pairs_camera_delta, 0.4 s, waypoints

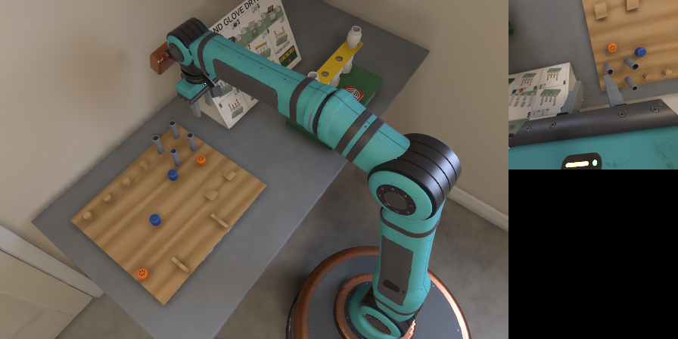R -144 -175 1011, 0 50 87, -61 69 -40, 39. Base. Camera 989, 0 -50 -87

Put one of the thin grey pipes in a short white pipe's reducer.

position x=-52 y=+51 z=+55 rotation rx=-0.1 ry=-0.3 rz=+0.2 | base forward=+0 left=+0 turn_left=+0.0
